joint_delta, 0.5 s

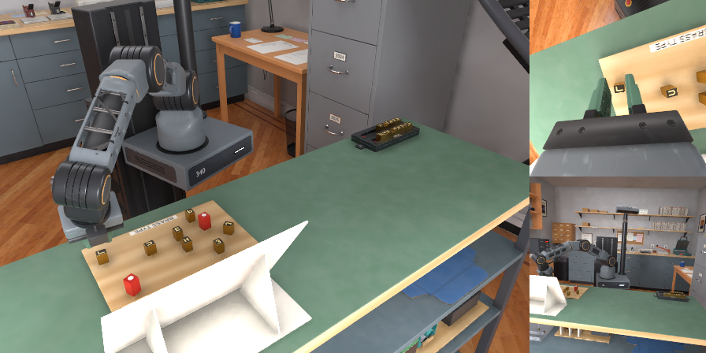R joints 55 56 55 -14 96 -29, 322 -458 932, -45 21 -87, 41 91 1, 25. Torso joints 469. Base. Camera 975 -764 1442, -53 67 -51, 79 61 -2

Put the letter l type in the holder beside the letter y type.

R501511507499480503500 B500500500
